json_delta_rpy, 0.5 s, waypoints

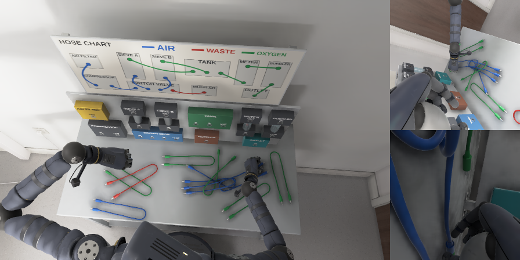R 589 -361 11, 45 -67 -59, 83 56 0, 14, tips 15 27 124, 15 67 126, 6 44 74, -10 40 66, -21 39 60. L 412 227 372, 42 -7 -91, 18 98 0, 14, tips 15 -26 125, 15 -67 125, 6 -44 74, -10 -40 66, -21 -39 60. Base. Camera 88 -98 1442, 41 6 -91, 13 -99 -1

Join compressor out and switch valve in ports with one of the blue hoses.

{"right": {"position": {"x": -4.1, "y": -0.9, "z": -2.4}, "rotation": {"roll": 0.4, "pitch": -0.2, "yaw": 1.4}, "grip": 0.00, "thumb": {"thumb_x": 0.1, "thumb_y": 8.4, "thumb_z": 0.7}, "index": {"index_x": 0.7, "index_y": -11.6, "index_z": 0.2}, "middle": {"middle_x": -0.1, "middle_y": -0.2, "middle_z": 0.4}, "ring": {"ring_x": 0.0, "ring_y": 0.0, "ring_z": 0.2}, "little": {"little_x": 0.2, "little_y": 0.0, "little_z": 0.4}}, "left": {"position": {"x": 0.0, "y": -0.2, "z": 0.0}, "grip": 0.14, "thumb": {"thumb_x": 0.6, "thumb_y": -0.5, "thumb_z": -0.7}, "index": {"index_x": -0.2, "index_y": -0.5, "index_z": 0.0}, "middle": {"middle_x": -0.1, "middle_y": 0.1, "middle_z": -0.9}, "ring": {"ring_x": 0.0, "ring_y": 0.0, "ring_z": 0.1}, "little": {"little_x": 0.2, "little_y": 0.0, "little_z": 0.0}}, "base": {"forward": 0.2, "left": 0.0, "turn_left": 0.0}}
